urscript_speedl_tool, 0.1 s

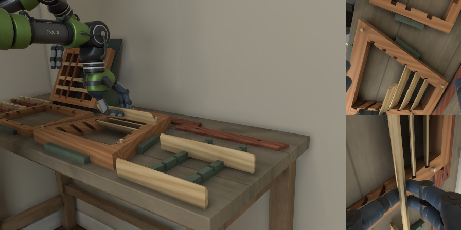R -164 247 977, 42 82 38, 53 -57 63, 3, tips 0 -11 145, 12 9 147, -12 9 147. L -339 109 1123, 0 100 0, 43 0 90, 126, tips 0 75 145, 12 -74 147, -12 -74 147. Base. Camera 356, -1 27 96, 100 5 0

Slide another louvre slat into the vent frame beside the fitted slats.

speedl(in_tool([0.152, -0.102, -0.070, -0.26, 0.00, 0.02]), a=5) # right
rq_move(255) # right
set_thumb([0.000, 0.000, 0.000]) # right
set_index([0.000, 0.000, 0.000]) # right
set_middle([0.000, 0.000, 0.000]) # right
speedl(in_tool([0.003, -0.006, -0.003, 0.00, 0.00, 0.00]), a=5) # left
rq_move(0) # left
set_thumb([0.000, 0.000, 0.000]) # left
set_index([0.000, 0.000, 0.000]) # left
set_middle([0.000, 0.000, 0.000]) # left
set_base([0.000, 0.000, 0.00])
